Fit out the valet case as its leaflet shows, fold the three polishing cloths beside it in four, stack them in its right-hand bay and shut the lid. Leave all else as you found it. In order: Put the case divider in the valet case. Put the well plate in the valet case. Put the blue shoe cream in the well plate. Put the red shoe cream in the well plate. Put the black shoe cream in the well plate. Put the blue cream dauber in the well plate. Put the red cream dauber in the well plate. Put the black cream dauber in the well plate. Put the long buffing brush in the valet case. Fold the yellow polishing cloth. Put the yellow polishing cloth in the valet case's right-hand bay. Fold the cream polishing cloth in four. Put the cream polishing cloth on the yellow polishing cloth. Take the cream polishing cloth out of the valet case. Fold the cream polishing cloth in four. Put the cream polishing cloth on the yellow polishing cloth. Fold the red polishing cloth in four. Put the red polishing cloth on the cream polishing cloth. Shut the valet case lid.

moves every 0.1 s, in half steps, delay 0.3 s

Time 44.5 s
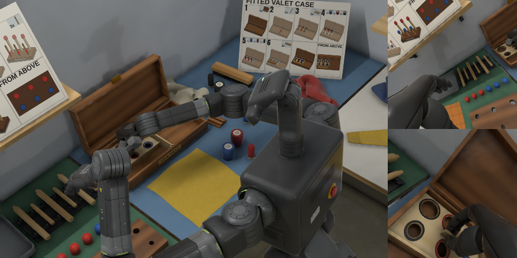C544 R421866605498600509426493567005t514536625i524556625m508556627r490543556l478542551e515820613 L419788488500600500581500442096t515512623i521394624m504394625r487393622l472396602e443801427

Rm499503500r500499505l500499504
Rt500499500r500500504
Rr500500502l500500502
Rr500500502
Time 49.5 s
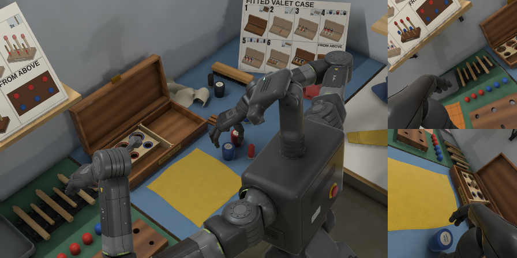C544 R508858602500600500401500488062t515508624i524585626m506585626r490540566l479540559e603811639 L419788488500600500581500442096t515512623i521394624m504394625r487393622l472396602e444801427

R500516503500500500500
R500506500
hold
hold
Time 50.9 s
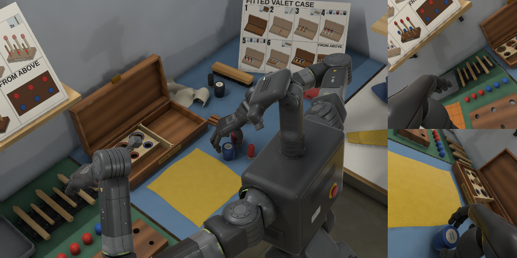C544 R508864602500600500401500488047t515516624i524578626m506577626r490540566l479540559e603813639 L419788488500600500581500442096t515512623i521394624m504394625r487393622l472396602e444801427

Ri500494500m500500499
Rt500505499i500499499m500498498
Rt501513498i500498499m500496498r500501498l500500499
Rt501514498m500495499r500500497l500500497
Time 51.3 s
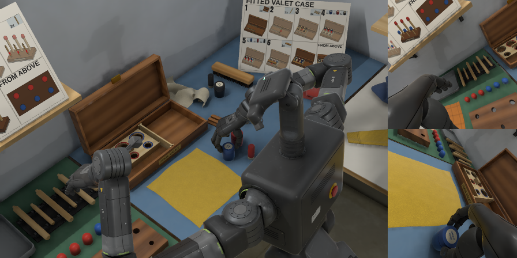C544 R508864602500600500401500488039t515518625i524572626m506572626r490540566l479540559e603813639 L419788488500600500581500442096t515512623i521394624m504394625r487393622l472396602e444801427

Rt501511498i499496499r500500497
Ri499495499m500494498r500500497l501500498
R502496501r500500497l501501498
R502486501r500500497l501501498e499488502
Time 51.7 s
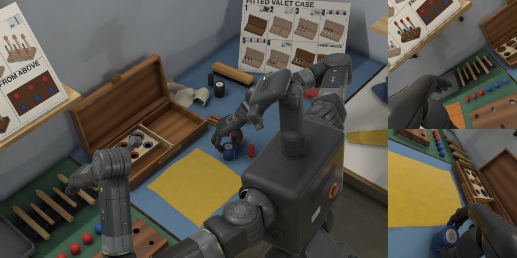C544 R508864602500600500401500488037t515520624i524572625m506571625r490540564l479540557e603813639 L419788488500600500581500442096t515512623i521394624m504394625r487393622l472396602e444801427

R500470500
R501452498t500510499m500494499r500501497l500500498
R500440500
R488438503t500512498r500501497l500500498
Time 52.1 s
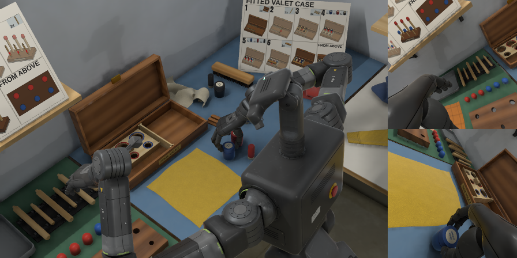C544 R508862602500600500401500488037t516519624i524571625m506571625r490540560l479541555e603812639 L419788488500600500581500442096t515512623i521394624m504394625r487393622l472396602e444801427

R474446507500502500500t500514498i499494499m500493498l500501498
R455464513500504500500t500515497m500492498r500501498
R436480516500506500500i499493499
R425490518498506499500r499502499
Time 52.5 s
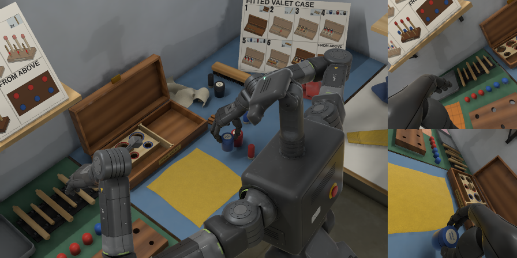C544 R506851603500600500401500488037t515519624i524571625m506571625r490541557l479541552e602809640 L419788488500600500581500442096t515512623i521394624m504394625r487393622l472396602e444801427

R421494519500506500500
R423498521502506501500e427506506
R423498521502506501500
R423496521502508501500
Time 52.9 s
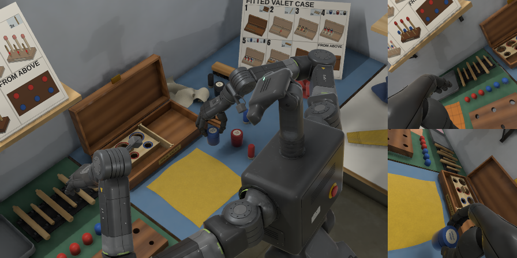C544 R493847606500600499400500492036t515520624i524571625m506571626r490543556l478542551e588811643 L419788488500600500581500442096t515512623i521394624m504394625r487393622l472396602e444801427

R423496521500508500500
R423496521500508500500
R423496521500506503500
R424496522500506503500
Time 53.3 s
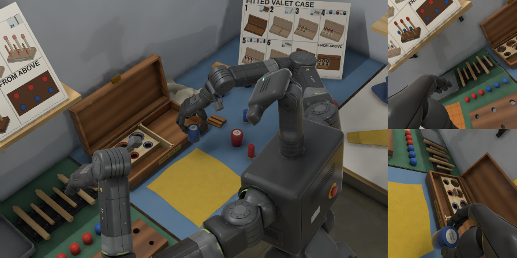C544 R476847610501600500400501497036t515520624i524571626m506571626r490543556l478542551e573813643 L419788488500600500581500442096t515512623i521394624m504394625r487393622l472396602e443801427

R423494521502506501500
R424494519502506501500
R423496521502508501500e433490478
R423496521500508503500
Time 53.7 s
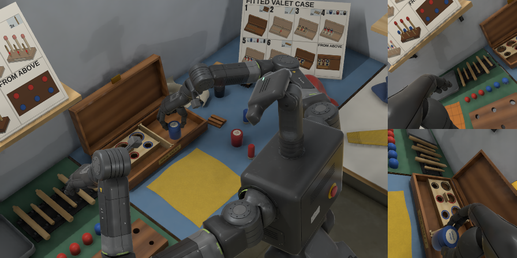C544 R459847615501600499400501501036t515520624i524571626m506571626r490543556l478542551e558814641 L419788488500600500581500442096t515512623i521394624m504394625r487393622l472396602e443801427

R423496521500506503500
R424504522502504501500
R429510523502504501500
R438518520
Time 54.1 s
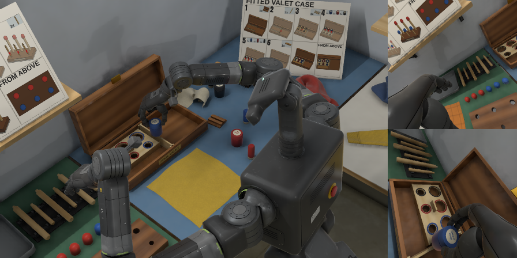C544 R443846619501600500400501506036t515520624i524571626m506571626r490543556l478542551e544812636 L419788488500600500581500442096t515512623i521394624m504394625r487393622l472396602e443801427

R454524517
R474528510
R493528505
R502516501
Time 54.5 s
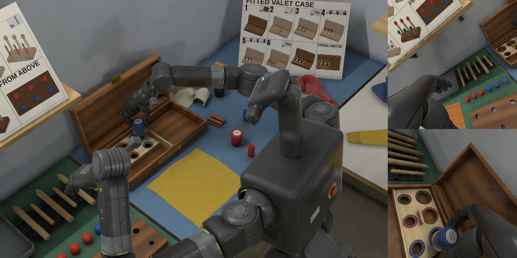C544 R428850623501600500400501508036t515520624i524571626m506571626r490543556l478542551e531812629 L419788488500600500581500442096t515512623i521394624m504394625r487393622l472396602e443801427

hold
hold
hold
hold
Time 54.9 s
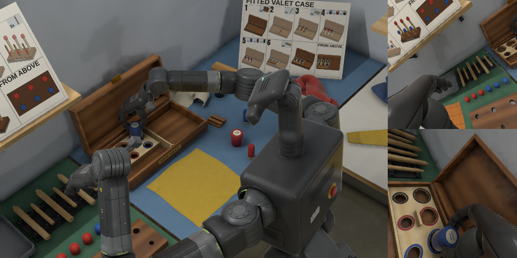C544 R426855624501600500400501508036t515520624i524571626m506571626r490543556l478542551e528815626 L419788488500600500581500442096t515512623i521394624m504394625r487393622l472396602e443801427

Rt502514498m500491497
R504496501
hold
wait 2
R503498500
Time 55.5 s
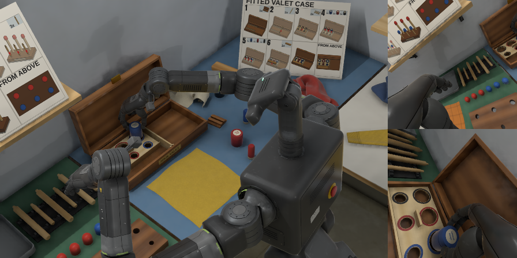C544 R426855624500600500400500508036t516519625i524571625m506570625r490543556l478542551e528815626 L419788488500600500581500442096t515512623i521394624m504394625r487393622l472396602e443801427

R501500498502500501500
R501504498t500515497i499494499m500492497
R501506498502500501500
R501508498
R503510500
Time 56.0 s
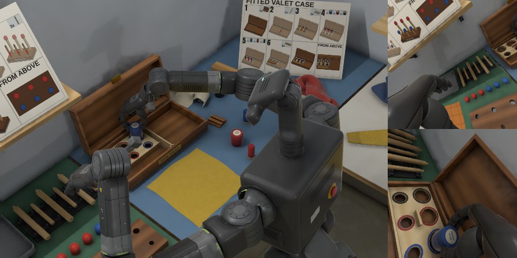C544 R426855624500600501400500508036t516519625i524571625m506570625r490543556l478542551e528815627 L419788488500600500581500442096t515512623i521394624m504394625r487393622l472396602e443801427

R503510500
R504510501
R503510500
R503512500
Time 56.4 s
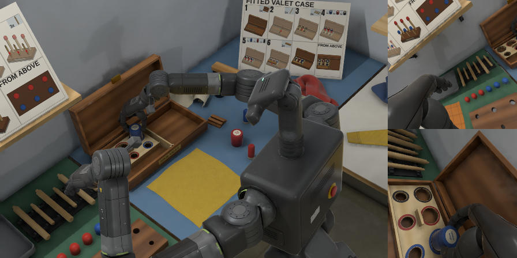C544 R426858623500600501400500508036t516519625i524571626m506570625r490543556l478542551e528816626 L419788488500600500581500442096t515512623i521394624m504394625r487393622l472396602e443801427

R502510501
R502508501
R503506500
R503504500e500496500
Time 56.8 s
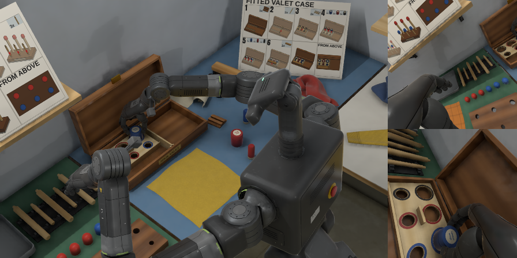C544 R426860623500600501400500508036t516519625i524571626m506570625r490543556l478542551e528817626 L419788488500600500581500442096t515512623i521394624m504394625r487393622l472396602e443801427

hold
hold
hold
Rt499511498i500495499m500494498
